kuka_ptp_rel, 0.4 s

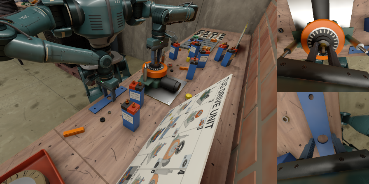R joints 91 36 -120 127 -109 66 -12, 307 -127 873, 0 0 -100, -96 -29 0, 48. L joints 86 49 -86 131 -91 93 82, 332 155 1007, 0 0 -100, 0 -100 0, 27. Torso joints 439. Base. Camera 789 -303 1315, -62 46 -64, 59 80 1

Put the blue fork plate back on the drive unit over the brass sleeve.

R: PTP_REL {A1 0.22, A2 0.06, A3 0.16, A4 0.11, A5 0.31, A6 0.14, A7 -0.08}
R: GRIP(38.0)
L: GRIP(38.3)
